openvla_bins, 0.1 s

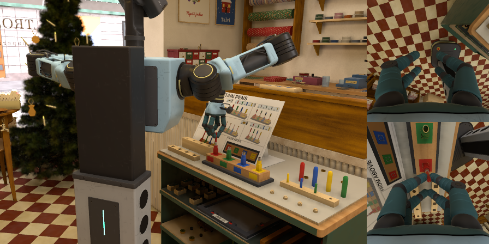R 125 49 1324, -7 98 18, -79 5 -61, 1, tips 19 -7 130, 19 10 131, -19 5 130, -19 -5 130. L -316 -56 1485, -1 97 22, 94 8 -33, 30, tips 18 23 131, 19 -23 131, -19 -23 131, -19 23 131. Base. Camera 481, 1 -97 -23

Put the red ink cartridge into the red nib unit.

128 127 128 128 128 128 0 128 122 131 128 137 133 128 135 132 128 121 132 128 128 128 128 128 128 69 128 128 128 128 128 128 128 128 128 128 128 128 128 128 128
